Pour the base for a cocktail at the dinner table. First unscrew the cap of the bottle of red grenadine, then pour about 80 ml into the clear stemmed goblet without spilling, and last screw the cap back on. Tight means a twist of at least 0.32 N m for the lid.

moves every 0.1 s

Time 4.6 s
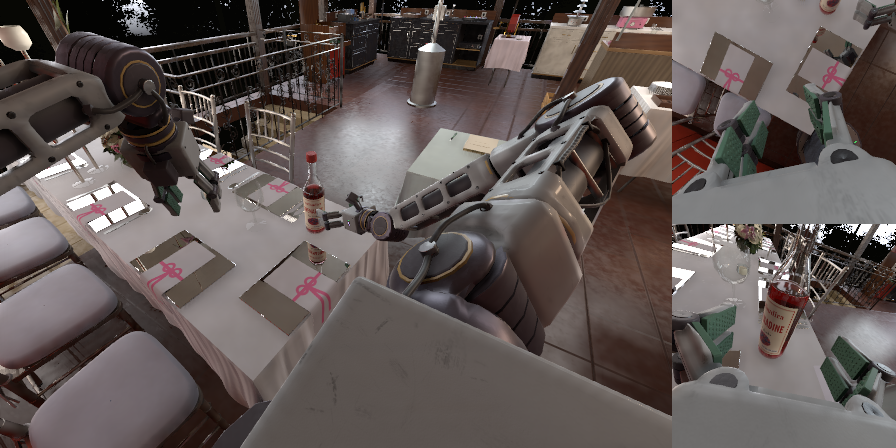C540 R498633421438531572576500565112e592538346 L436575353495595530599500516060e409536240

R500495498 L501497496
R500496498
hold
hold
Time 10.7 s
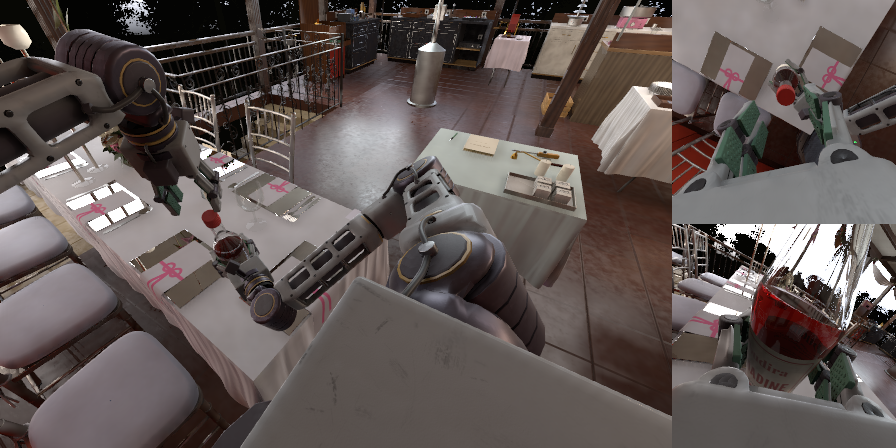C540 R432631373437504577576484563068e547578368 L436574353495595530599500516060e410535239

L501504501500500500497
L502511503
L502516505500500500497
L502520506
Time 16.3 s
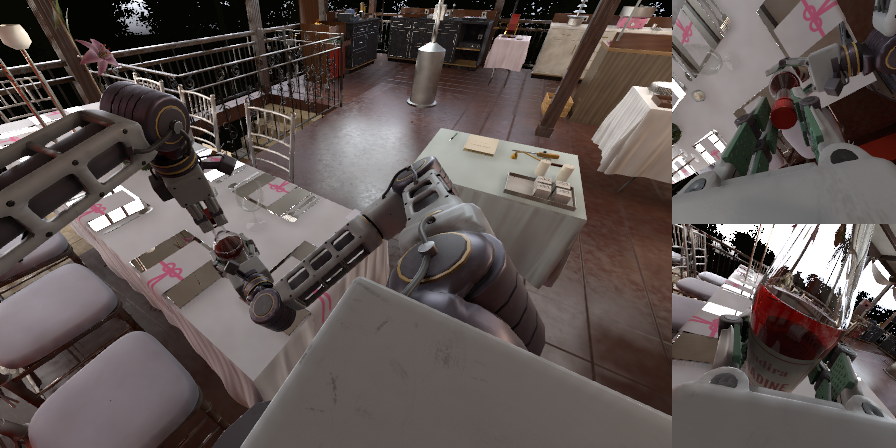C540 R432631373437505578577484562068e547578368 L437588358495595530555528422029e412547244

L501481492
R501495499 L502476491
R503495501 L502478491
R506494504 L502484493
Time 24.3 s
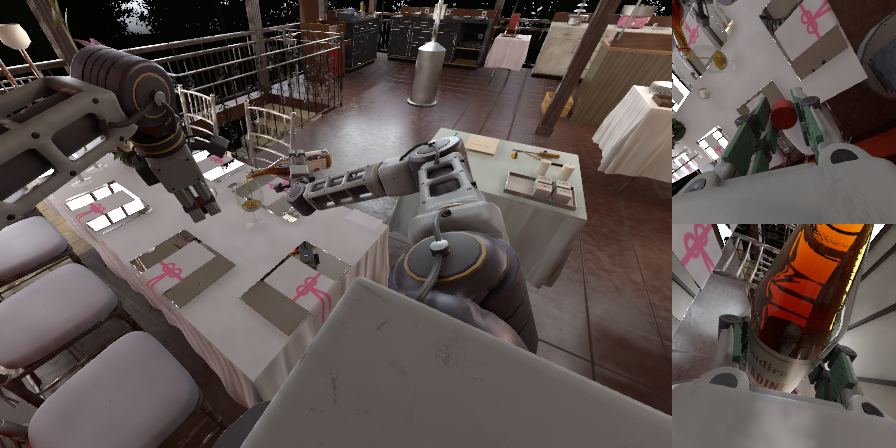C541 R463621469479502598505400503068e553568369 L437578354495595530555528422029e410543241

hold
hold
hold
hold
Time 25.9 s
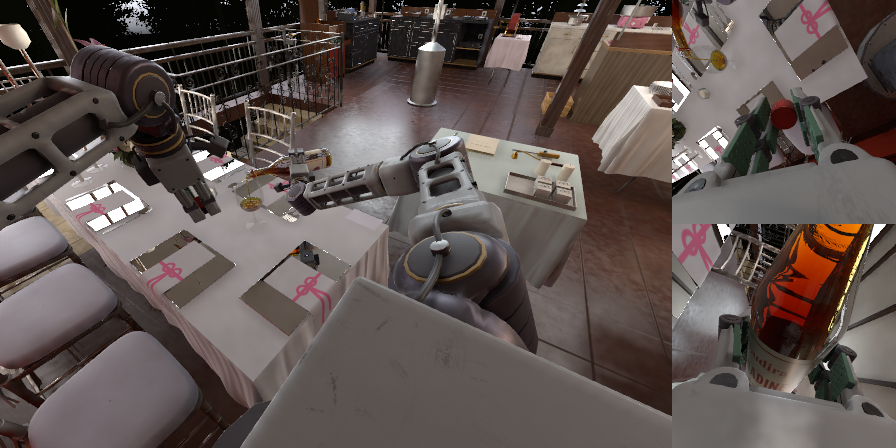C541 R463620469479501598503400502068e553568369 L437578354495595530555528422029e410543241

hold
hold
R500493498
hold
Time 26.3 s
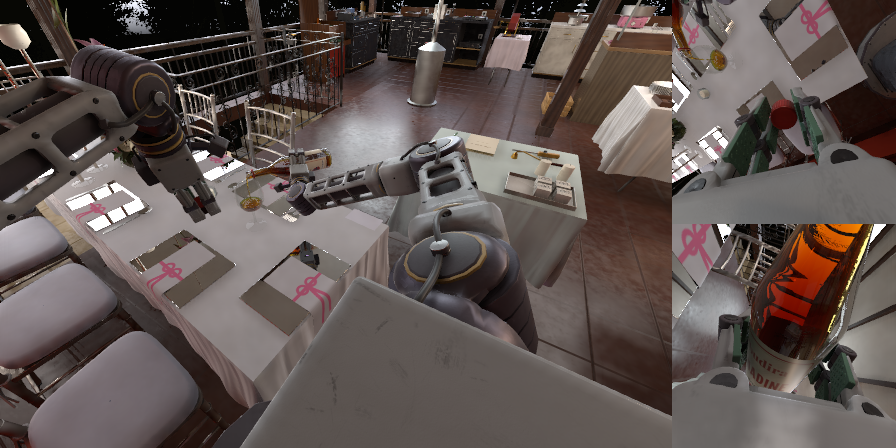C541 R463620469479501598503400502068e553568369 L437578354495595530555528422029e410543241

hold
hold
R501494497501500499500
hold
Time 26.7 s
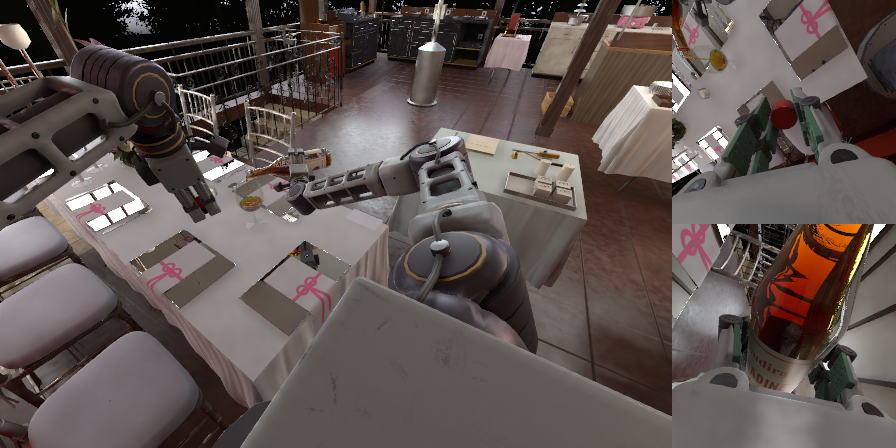C541 R463619469479501598503400501068e553567369 L437578354495595530555528422029e410543241

hold
hold
R500494498500500499500
hold
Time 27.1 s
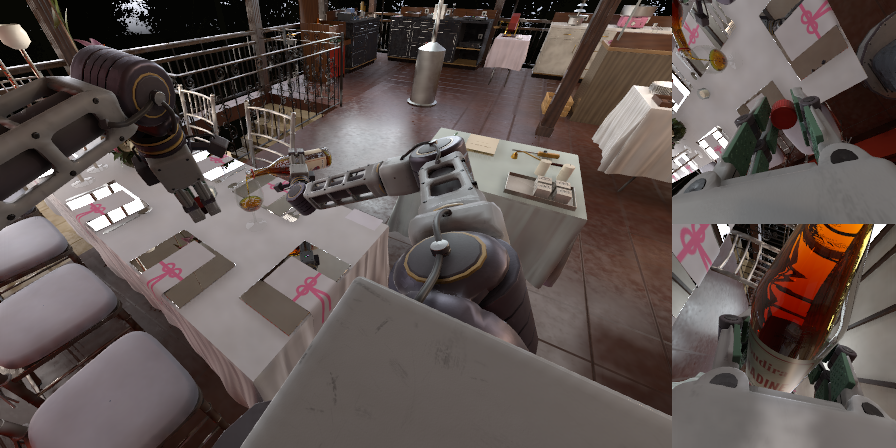C541 R463619469479501598502400501068e553567369 L437578354495595530555528422029e410543241

hold
hold
hold
R501494498
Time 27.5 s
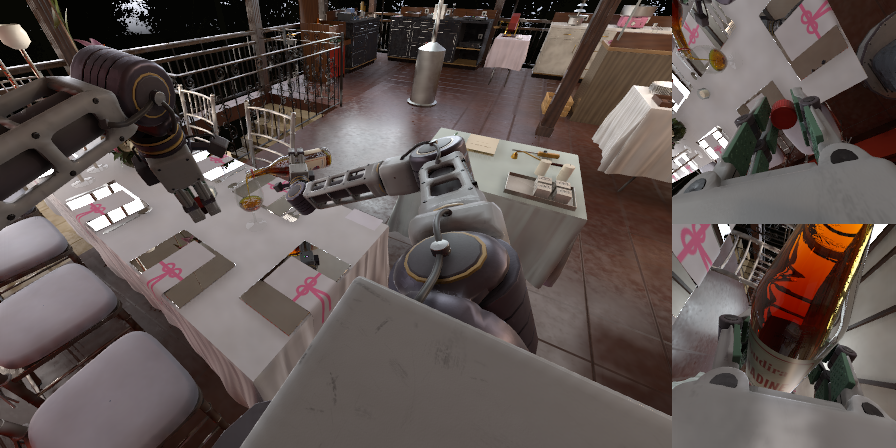C541 R463619469479501598502400501068e553567369 L437578354495595530555528422029e410543241

R501497498500500501500
R501504498498500505500
R500511498495500509500
R499514497493500511500
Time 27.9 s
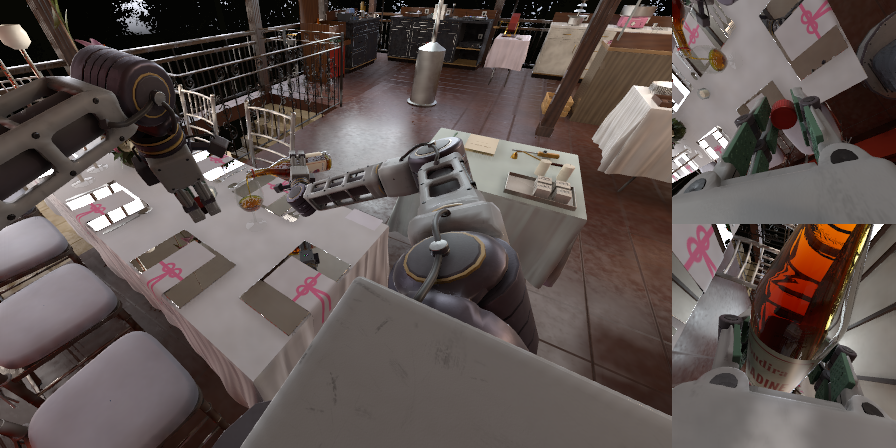C541 R463623469479503598510401505068e552568369 L437578354495595530555528422029e410543241

R498514496493500512500
R497514496493501513500
R497512495494501512500
R496508495495500509500
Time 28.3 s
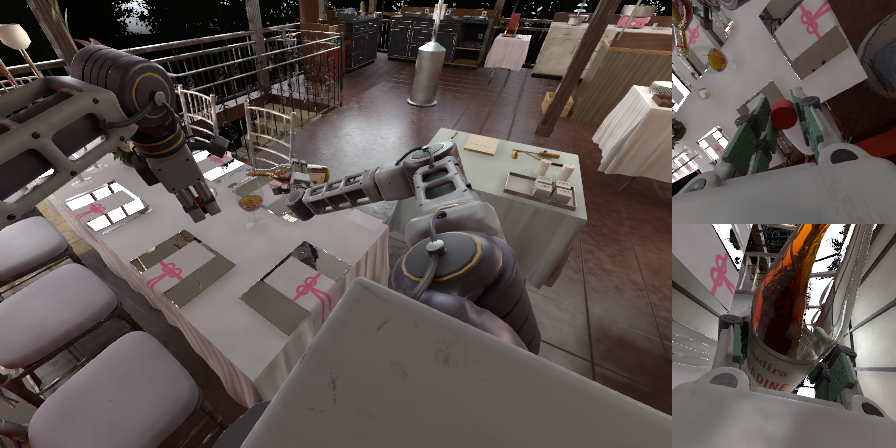C541 R462631468479510597529406516068e550570369 L437578354495595530555528422029e410543241

R497504496497500506500
R498500497498500503500
R499498497499500501500
R500495497e494500502
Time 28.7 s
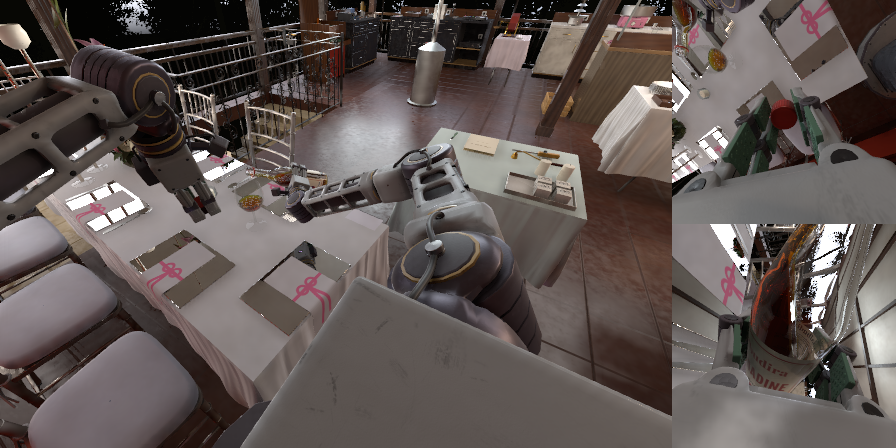C541 R461633468478513597535409520068e550571369 L437578354495595530555528422029e410543241

R501495497e494500502
hold
hold
hold
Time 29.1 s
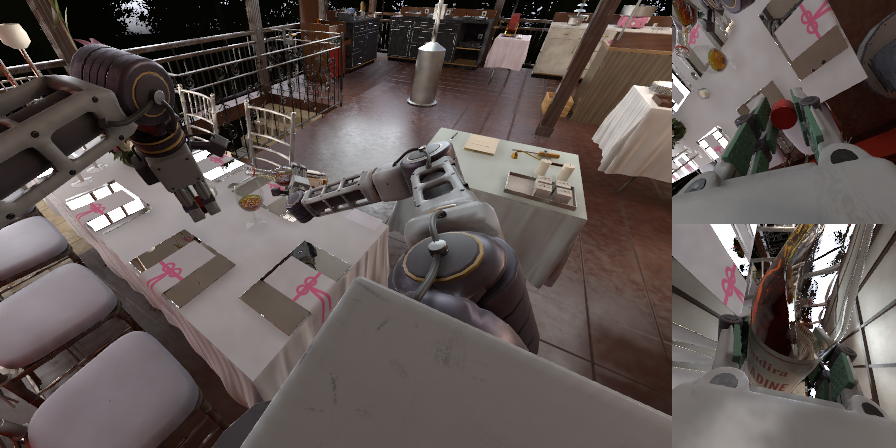C541 R461633468478513597535409520068e549570369 L437578354495595530555528422029e410542241

hold
hold
hold
hold
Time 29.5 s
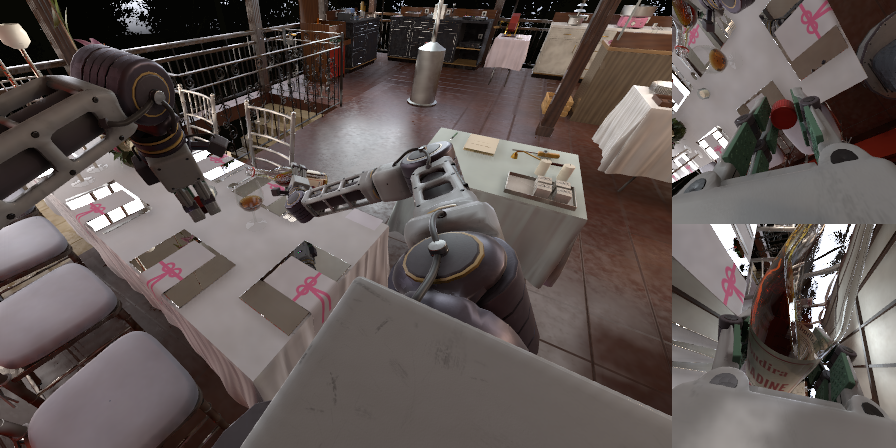C541 R461633468478513597535409520068e549570369 L437578354495595530555528422029e410542241

hold
hold
hold
hold
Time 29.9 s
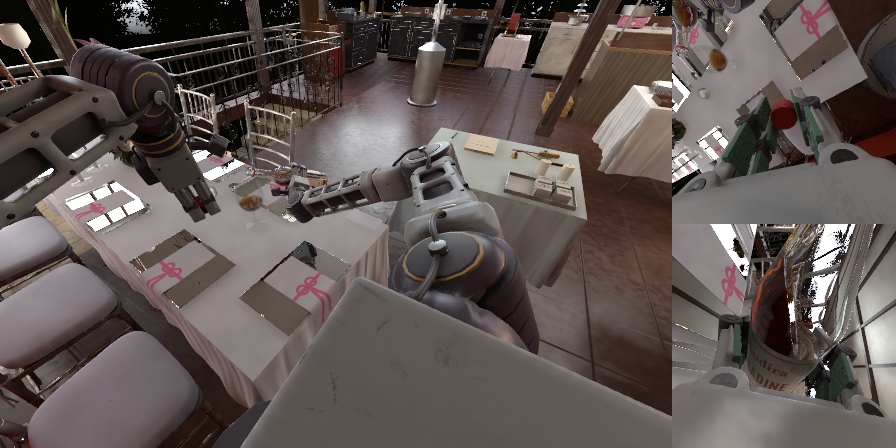C541 R461633468478513597535409520068e549570369 L437578354495595530555528422029e410542241

hold
hold
hold
hold
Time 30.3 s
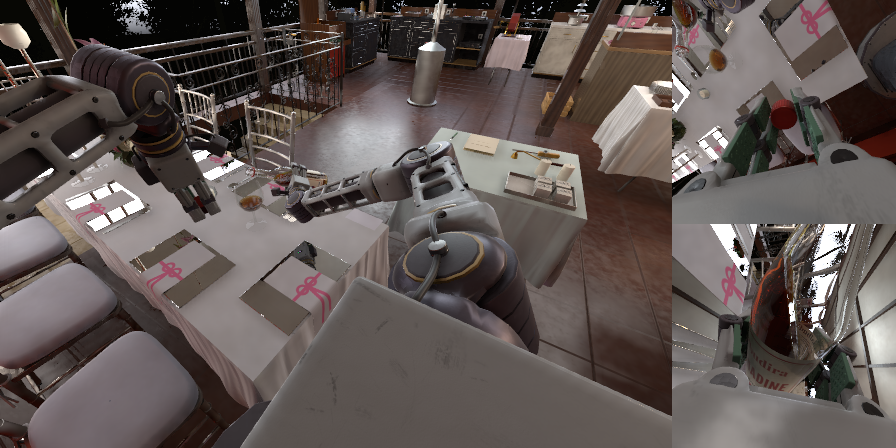C541 R461633468478513597535409520068e549570369 L437578354495595530555528422029e410542241

R501492495501500500500
R501489491500499501500
R501489485500499502500
R500491479499499503500
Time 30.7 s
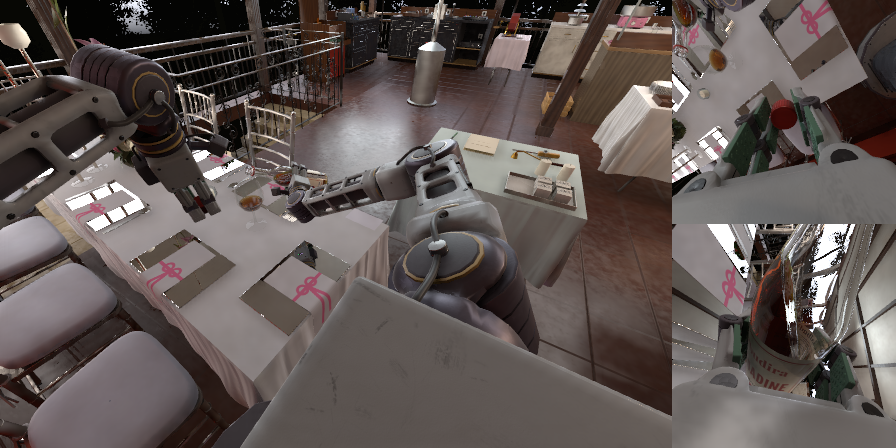C541 R461632465477513596537410521068e552569369 L437578354495595530555528421029e410542241

R500492472499498504500
R500491466498497506500
R501491458497496509500
R501491452496496512500
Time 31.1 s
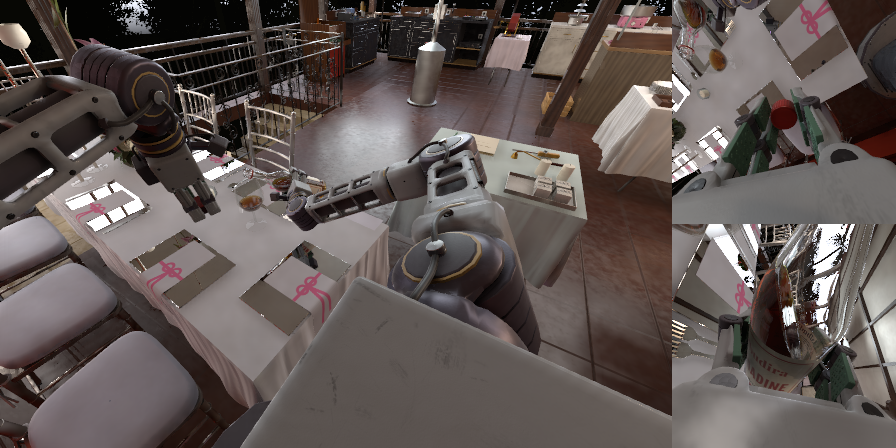C541 R461630452472515595545415527068e559566367 L437578354495595530555528421029e410542241

R500490449495495514500
R499489448495494516500
R499490448495494516500
R498491449494494516500
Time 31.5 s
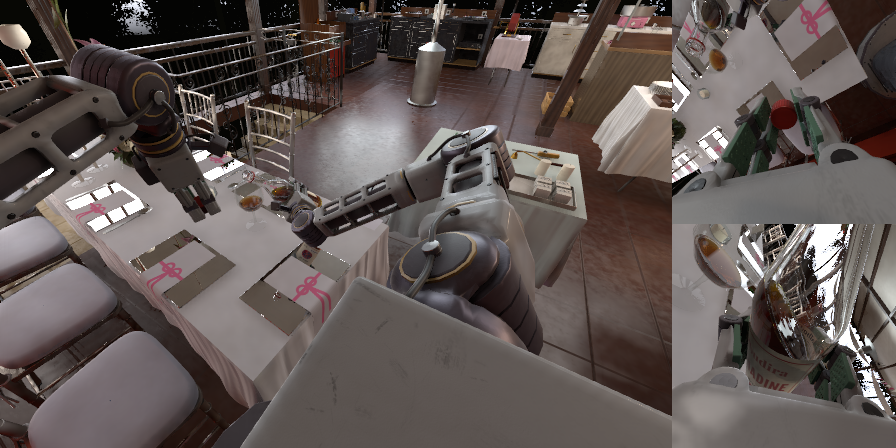C541 R462627431461515591561430538068e567560364 L437578354495595530555528421029e410543241

R496492451494494517500
R494492452495494517500
R491494451495494516500
R487495450494494516500
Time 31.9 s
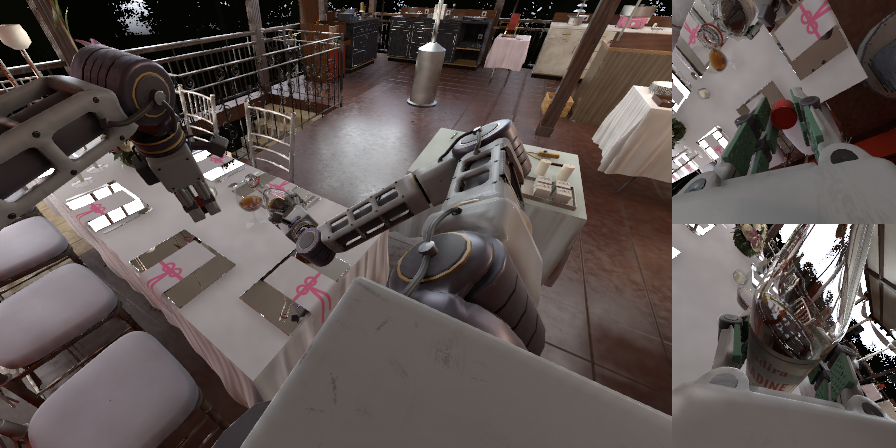C541 R460626411450512585572451549068e571558363 L437578354495595530555528421029e410543241

R481497448494494516500
R475498448494494516500
R469501451494495515500
R464503456495495514500e468526510
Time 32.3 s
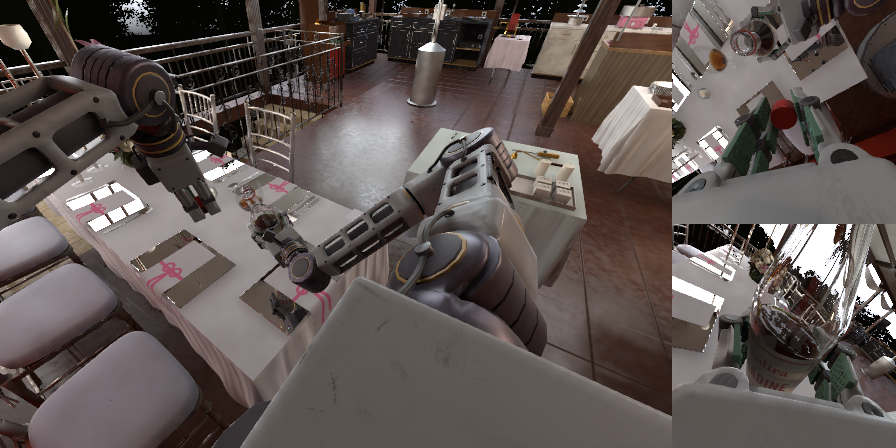C540 R450626392441508580576473559068e566564365 L437578355495595530555528422029e410543242

R462505460497496510500
R465503466499498505500
R472503471499499502500
R479501477
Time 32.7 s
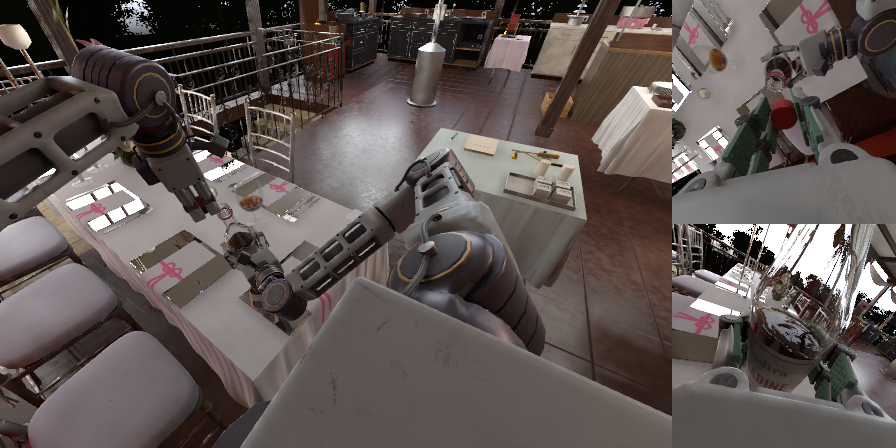C540 R436630377438504578577483562068e552575368 L437578355495595530555528422029e411543242

R486499484500499500500
R491497490
R496496495
hold
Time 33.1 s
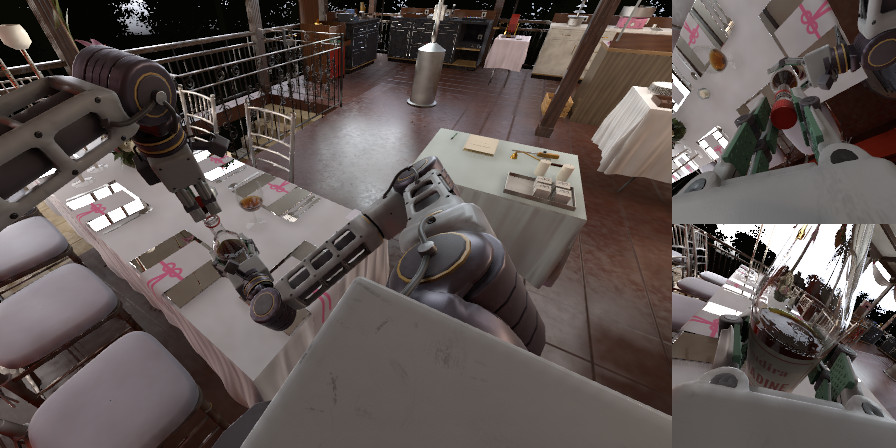C540 R432631373437505578576483563068e547578368 L437578355495595530555528422029e411543242

hold
hold
hold
R501496498
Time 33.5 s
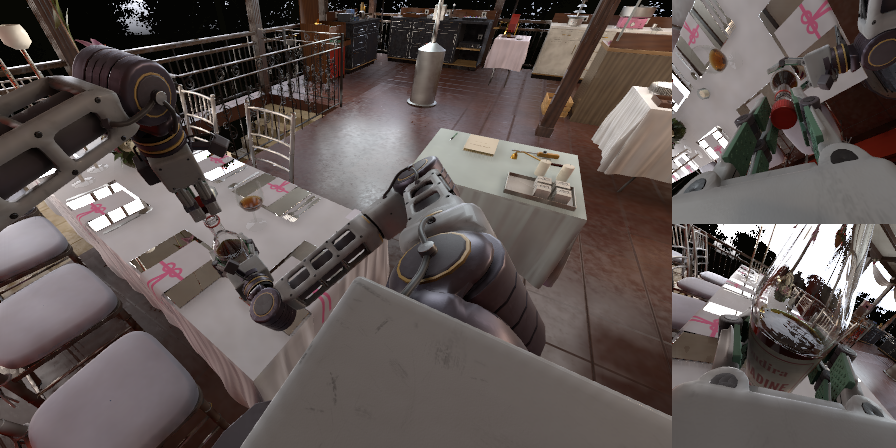C540 R432631373437505577576483563068e547578368 L437578355495595530555528422029e411543242

R501497498
R501497499500500501500
hold
hold
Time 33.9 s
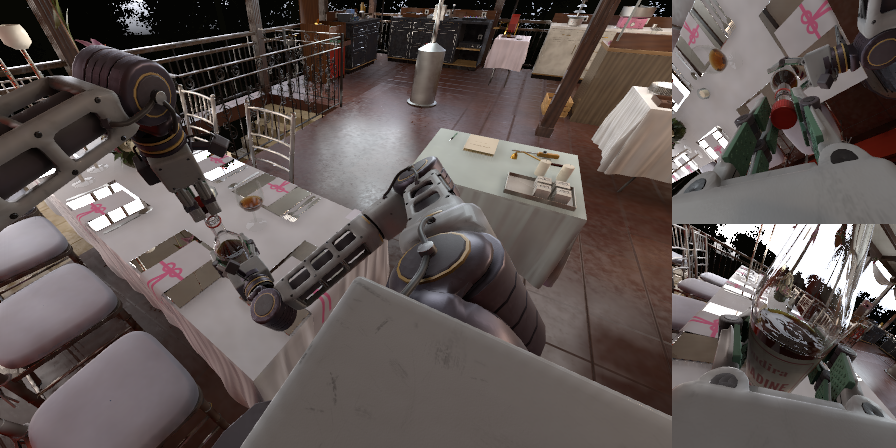C540 R432631373437504577576484563068e547578368 L437578355495595530555528422029e411543242

hold
hold
L500501499
L500505500
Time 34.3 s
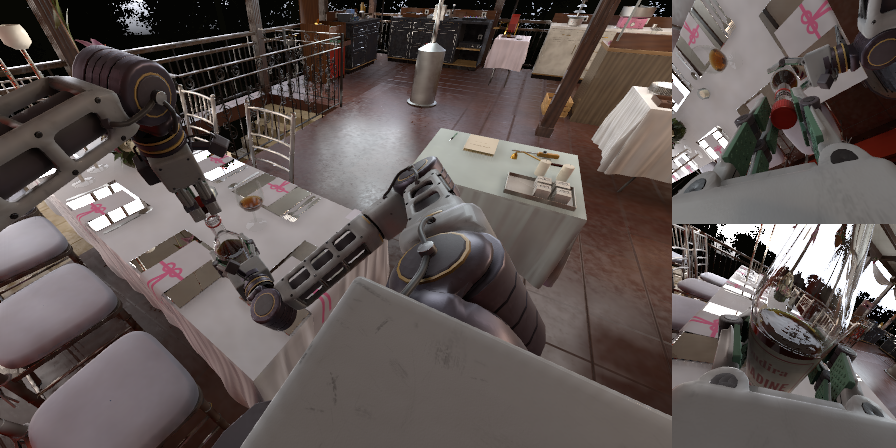C540 R432631373437504577576484563068e547578368 L437578355495595530555528422029e411543242

L500512502
R500496498501500500500 L501516504
L501518504
L500516503
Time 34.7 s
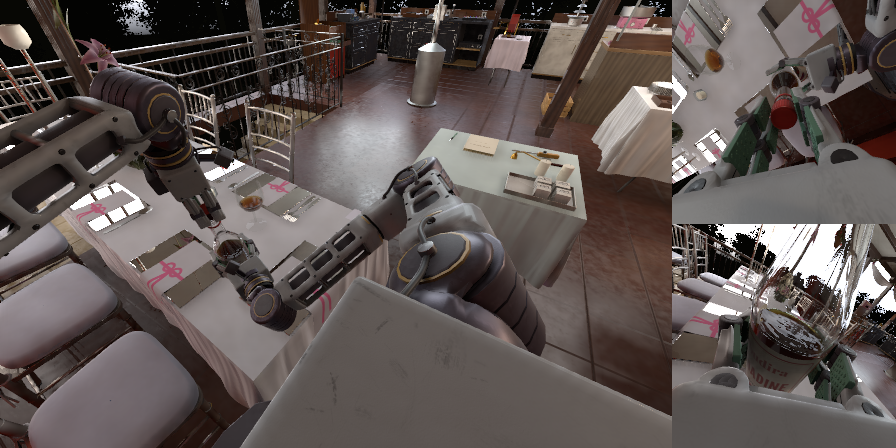C540 R432631373437504577576484563068e547579368 L437585357495595530555528421029e412546243

R501495498 L500511502
L500506501
L500503499
L500501498501502501500
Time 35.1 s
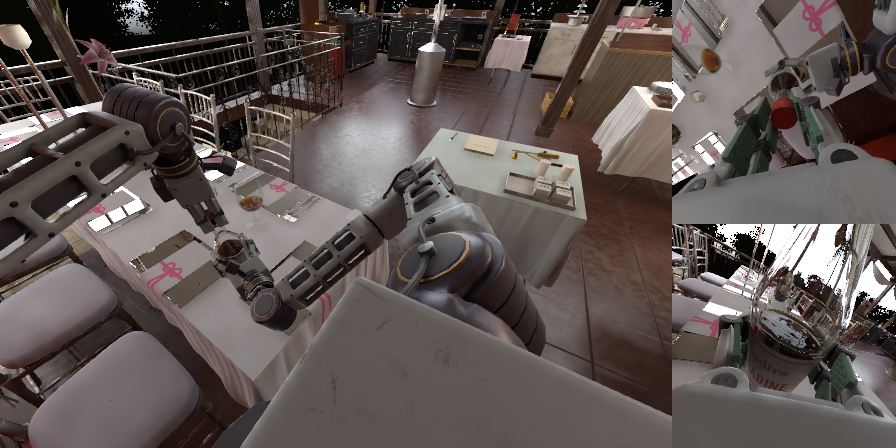C540 R432631373437505577576484563068e547578368 L437589358495595530555528421029e412547244

L500501498500511504500
L500501498500522508500
L500500498499532511500e503490501
L500500498499538513500
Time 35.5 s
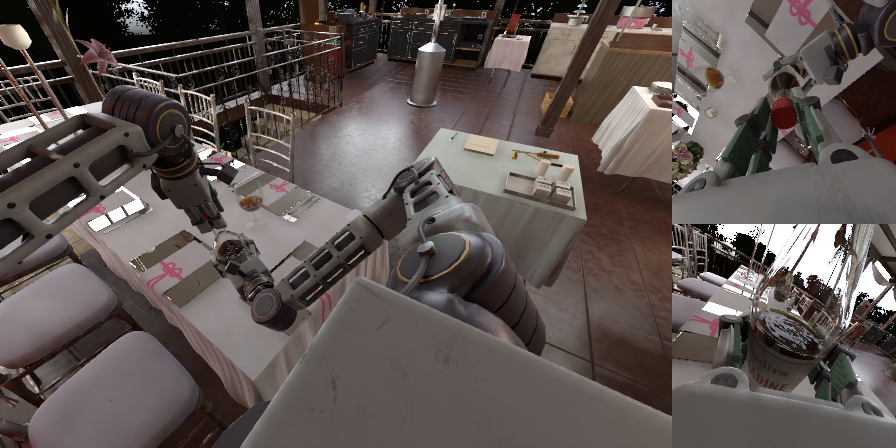C540 R432632373437504578576484563068e547579368 L437589358495595530529530409029e412546243

L500499499499541514500
L501500499499541514500
L501500499499541514500
L501500498499541514500
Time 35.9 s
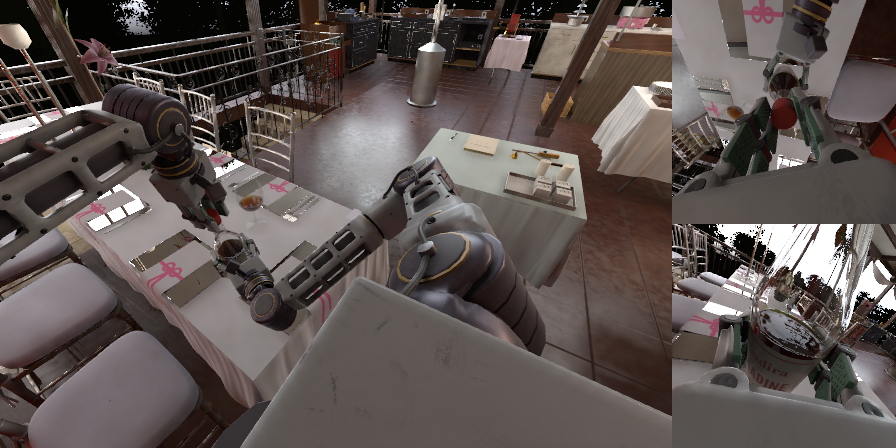C540 R432631373437505578576484563068e547578368 L437589358495595530468527409029e412544243

L500500498499542514500
L500500498499542514500
L500500499499541514500
L501500499499541514500
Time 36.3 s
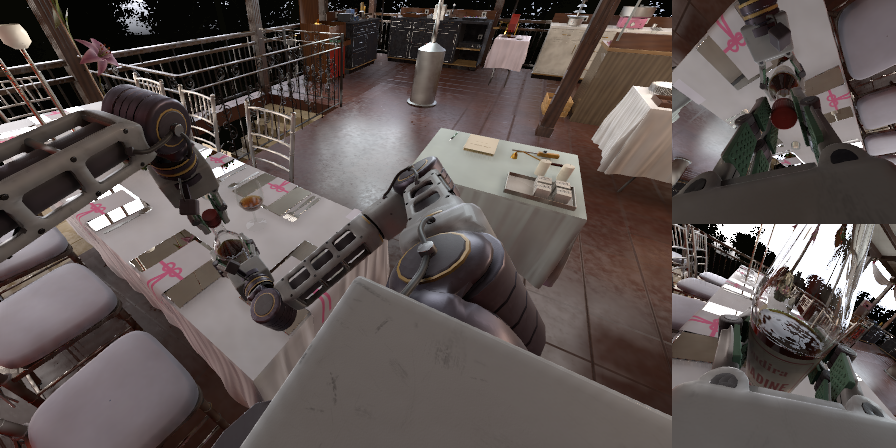C540 R432631373437505578576484563068e547578368 L437589358495595530419514443029e412543243

L501500499499541514500
L501500498499542514500
L500500498499542514500
L500500498499541514500
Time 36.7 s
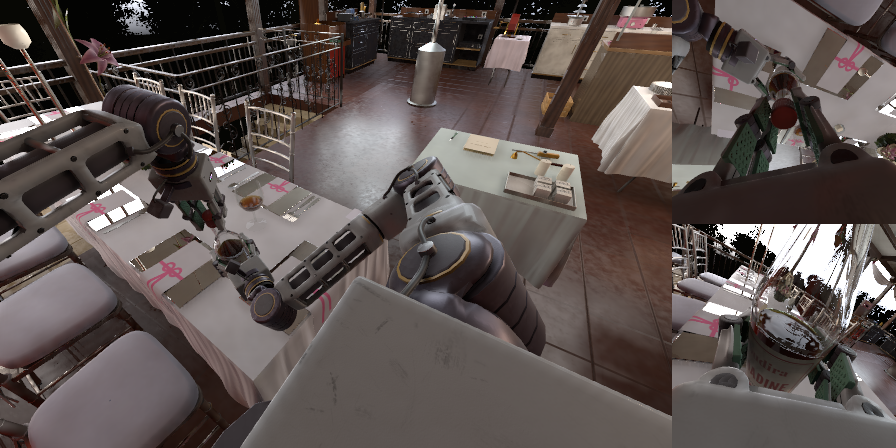C540 R432631373437504578576484563068e547578368 L437589358495595530400495499029e412542243

L500500499499541514500
L501500499499541514500
L501500499499542514500
L501500498499542514500
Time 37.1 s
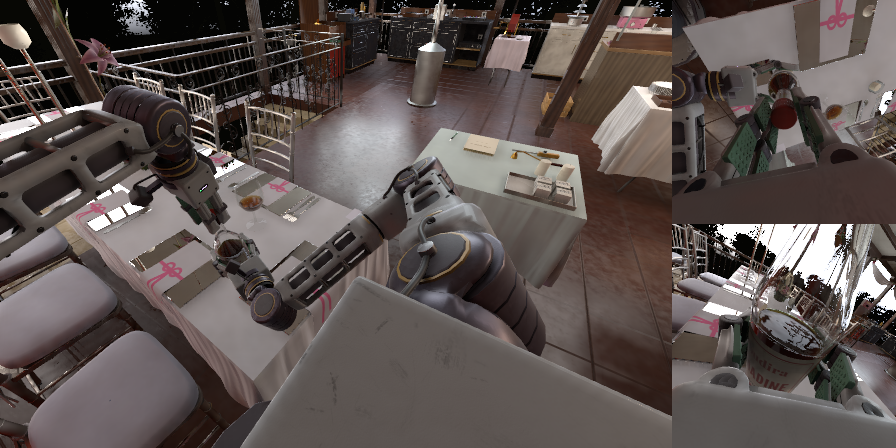C540 R432631373437504577576484563068e547578368 L437589358495595530419479555029e412542243

L501500498499542514500
L501500498499541514500
L501500499499541514500
L501500499499541514500
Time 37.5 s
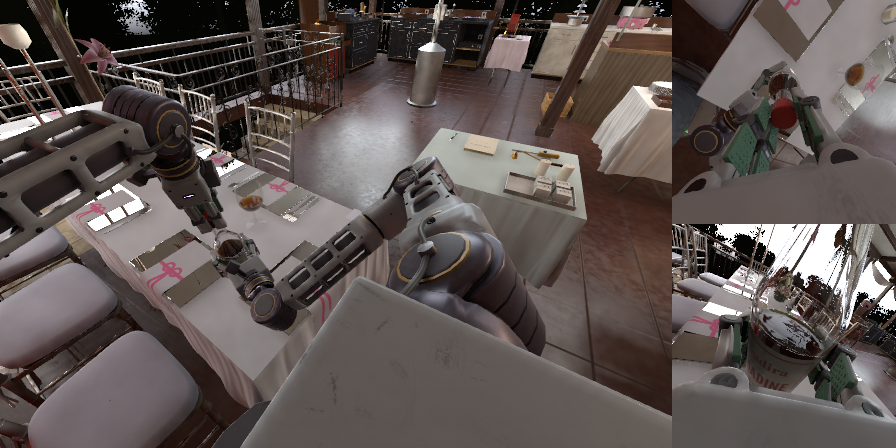C540 R432631373437504578576484563068e547578368 L437589358495595530469470590029e412542243

L501500499499542514500
L501500499499542514500
L501500498499541514500
L501500498499540513500
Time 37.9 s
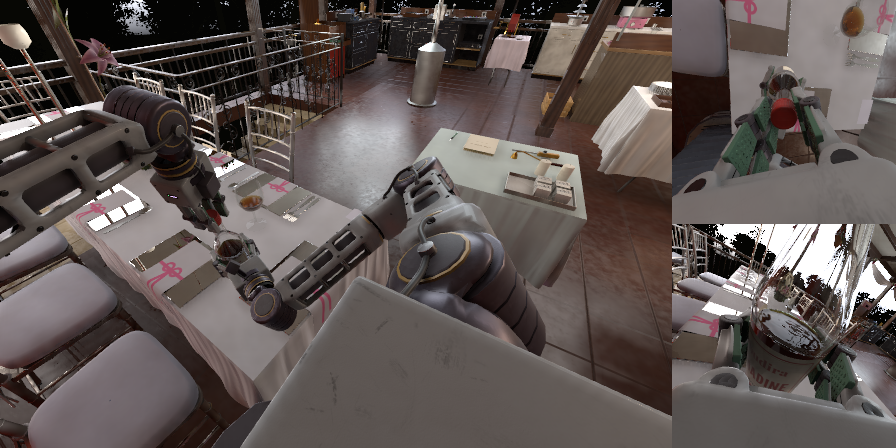C540 R432631373437504578576484563068e547578368 L437589358495595530530473591029e412541243

L501500498499540513500
L501500499499538513500
L501500499499535512500
L501500499499531510500
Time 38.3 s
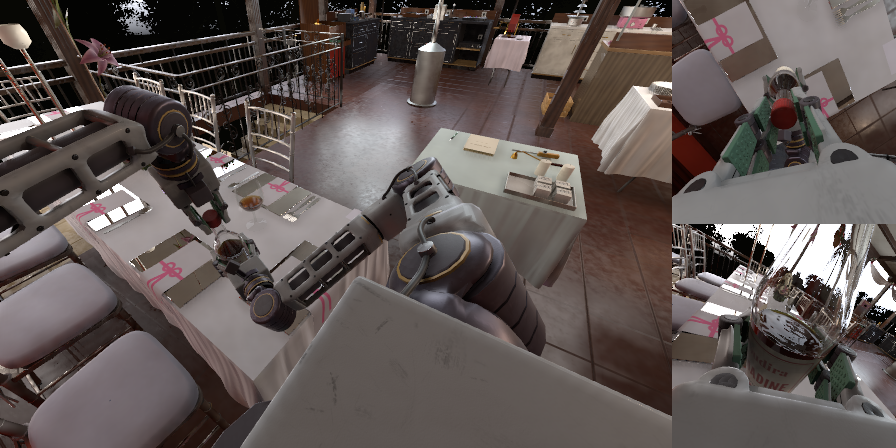C540 R432631373438504578577484562068e547579368 L437589359495595530576484563029e413541243

L501500498500525508500
L501500498500518506500
L501500498500510504500
R501496498501499500500 L501498497500498500500
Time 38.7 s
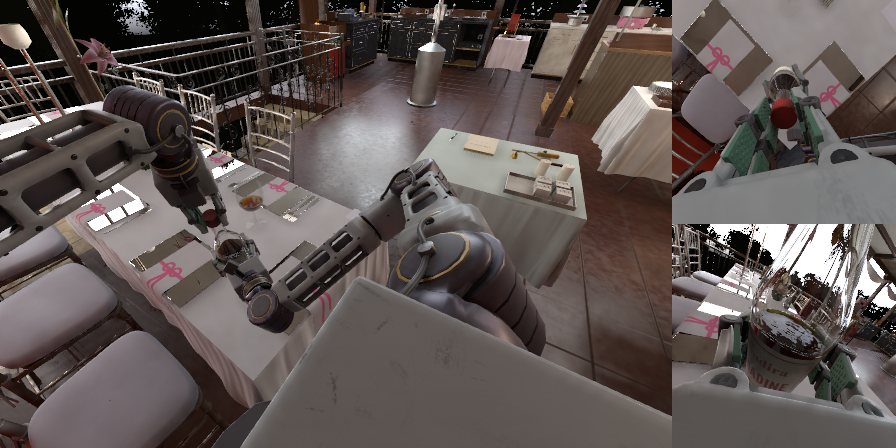C540 R432631373440504580579485560068e546580368 L437589359495595530589490545029e413541243

L501498497501497499500
L501498498
hold
hold
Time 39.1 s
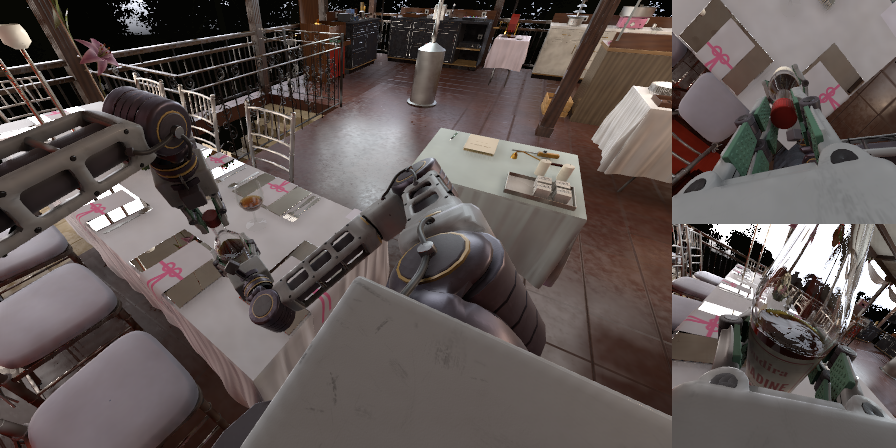C540 R432631374439504579578484561068e547579368 L437589359495595531587489547029e412541243

hold
hold
hold
hold
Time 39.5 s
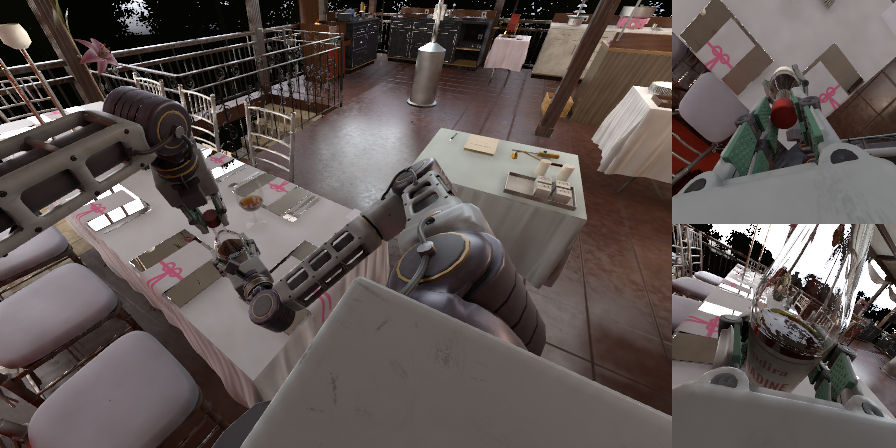C540 R432631374439504579578484561068e547579368 L437589359495595531587489547029e412541243

hold
hold
hold
hold
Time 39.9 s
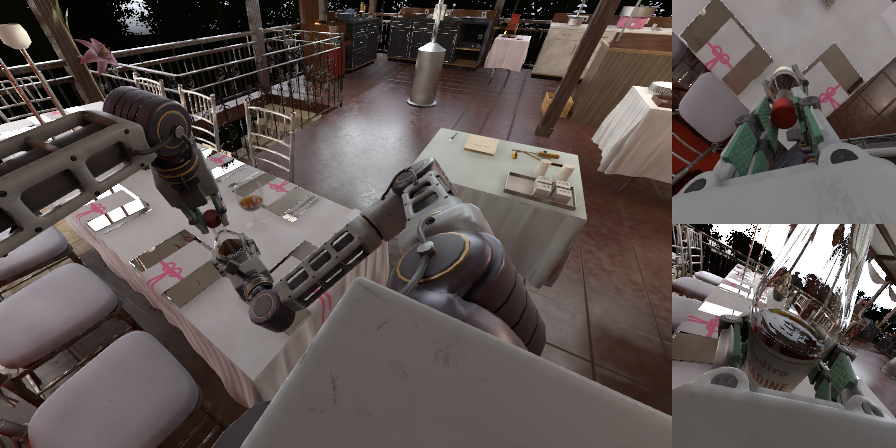C540 R432631374439504579578484561068e547579368 L437589359495595531587489547029e412541243

hold
hold
hold
hold
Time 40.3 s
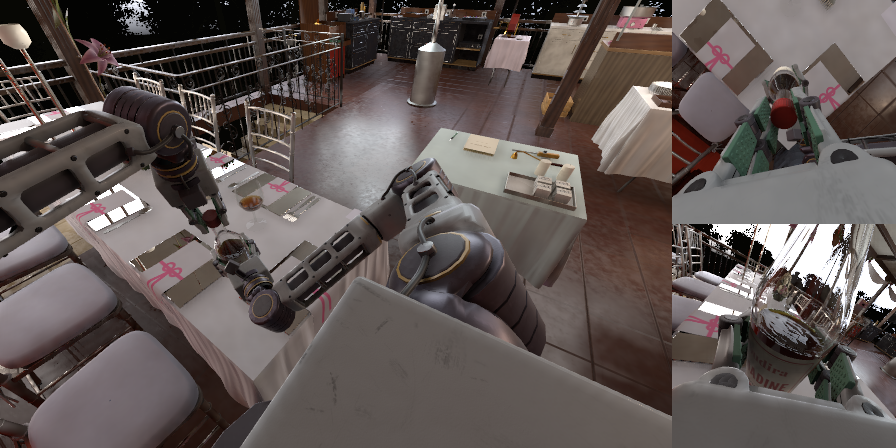C540 R432631374439504579578484561068e547579368 L437589359495595531587489547029e412541243

hold
hold
hold
hold
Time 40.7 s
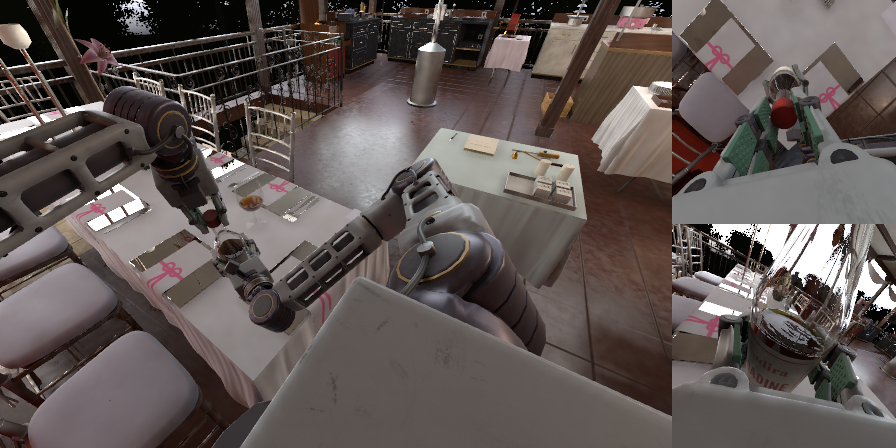C540 R432631374439504579578484561068e547579368 L437590359495595531587489547029e412541243

hold
hold
hold
hold
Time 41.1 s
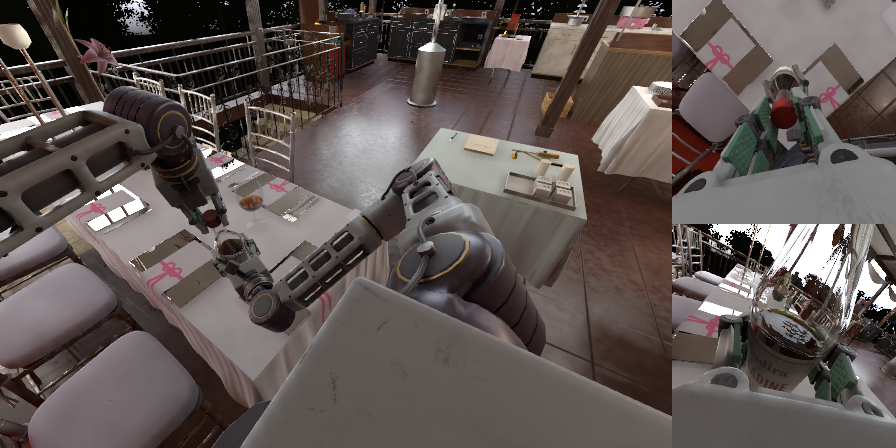C540 R432631374439504579578484561068e547579368 L437590359495595531587489547029e412541243

hold
hold
hold
hold
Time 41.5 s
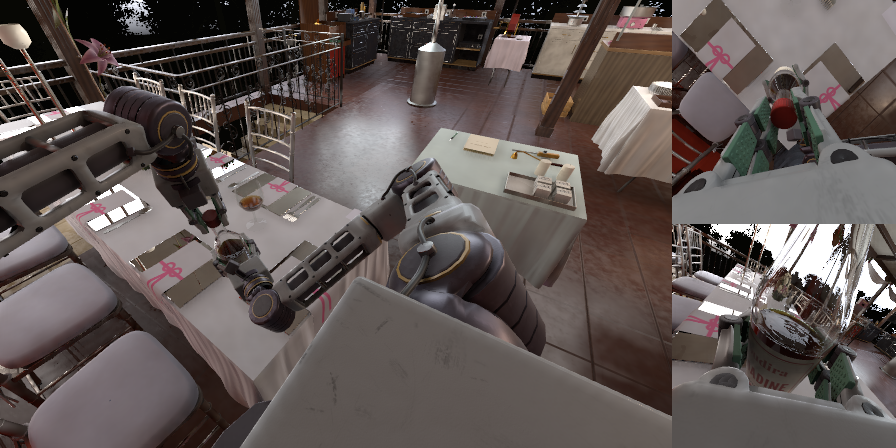C540 R432631374439504579578484561068e547579368 L437590359495595531587489547029e412541243

hold
hold
hold
hold
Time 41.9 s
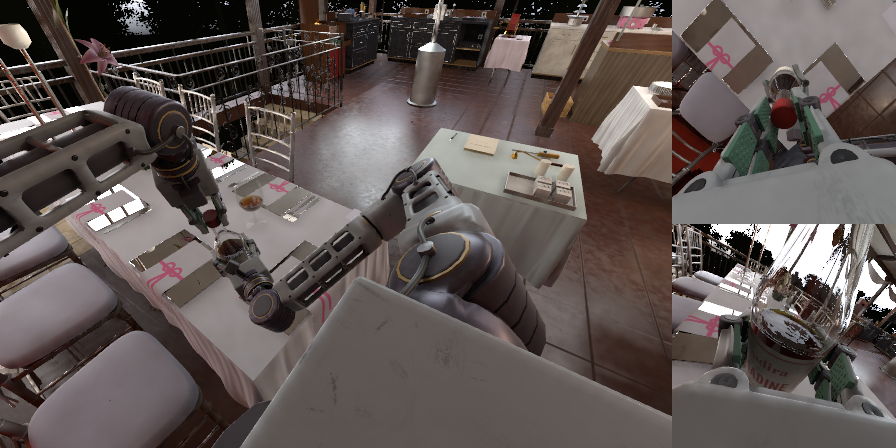C540 R432631374439504579578484561068e547579368 L437590359495595531587490547029e412541243

R500495498
hold
hold
hold
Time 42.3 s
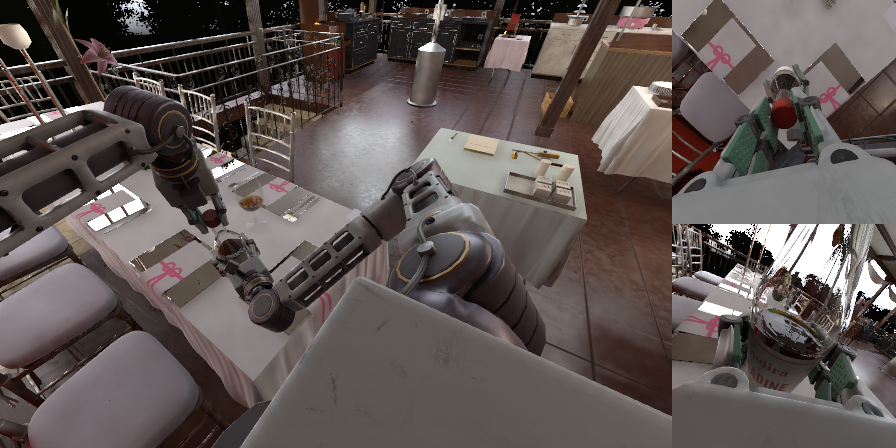C540 R432631374439504579578484561068e546579368 L437589359495595530587490548029e412541243

hold
hold
hold
hold
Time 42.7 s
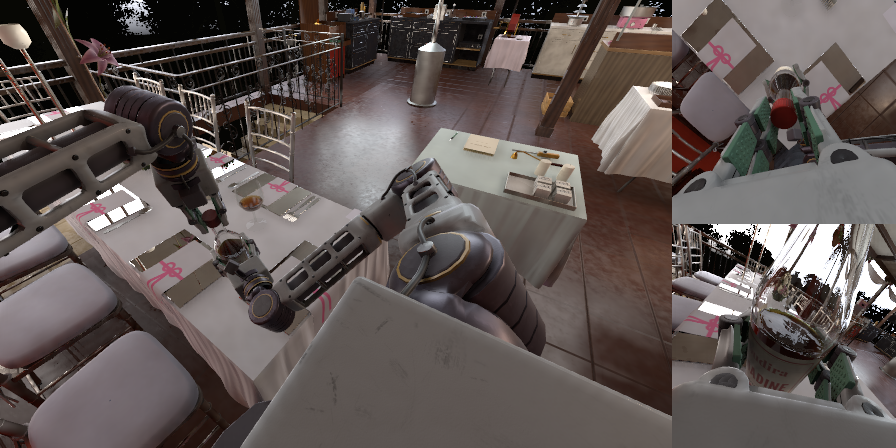C540 R432631374439504579578484561068e546579368 L437589359494595530587490548029e412541243

hold
hold
hold
hold
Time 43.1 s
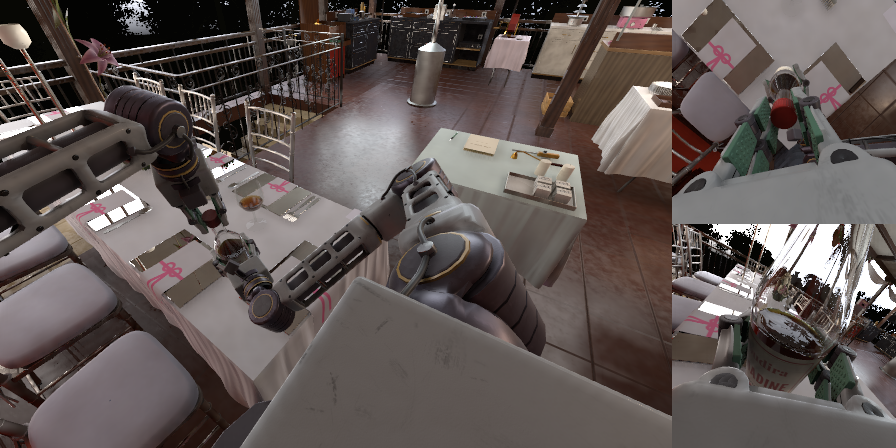C540 R432631374439504579578484561068e546579368 L437589358494595530587490548029e412541243

hold
hold
L501498498500500499518
hold
